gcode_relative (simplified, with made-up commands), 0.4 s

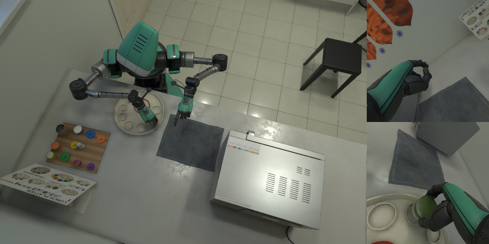R 507 28 74, 0 0 -100, 77 64 0, 52, tips 15 14 124, 24 81 125, 6 81 125, -10 43 56, -22 41 51. L 589 213 237, 43 -17 -88, -82 33 -47, 0, tips 33 -78 95, 29 -110 121, 5 -40 64, -10 -38 59, -22 -38 54. Base. Camera 1110 189 1522, -36 3 -93, 9 100 0

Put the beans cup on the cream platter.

T1 G91 G1 X-1.1 Y2.1 Z-0.7 A0.0 B0.0 C0.0 S37.5
